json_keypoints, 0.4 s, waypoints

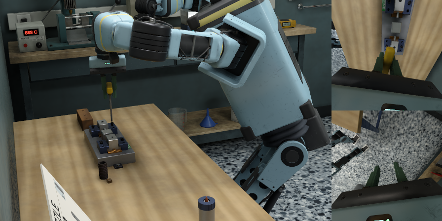R 441 -257 165, 0 -1 -100, 91 -42 0, 39. L 427 297 159, 1 0 -100, 94 35 0, 18. Base. Camera -73 1671 587, 21 -92 -32, -98 -21 -4
{"right": {"points": [441.4, -256.2, 285.0, 414.8, -244.4, 164.9, 468.1, -269.2, 165.1]}, "left": {"points": [426.2, 297.2, 279.1, 444.4, 303.7, 159.2, 409.3, 290.4, 159.0]}, "base": [0.0, 0.0, 0.000]}

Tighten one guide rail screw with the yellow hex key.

{"right": {"points": [441.0, -255.8, 284.7, 414.4, -244.0, 164.6, 467.7, -268.8, 164.8]}, "left": {"points": [426.2, 297.5, 272.4, 442.1, 302.8, 152.5, 411.6, 291.9, 152.3]}, "base": [0.0, 0.1, 0.000]}
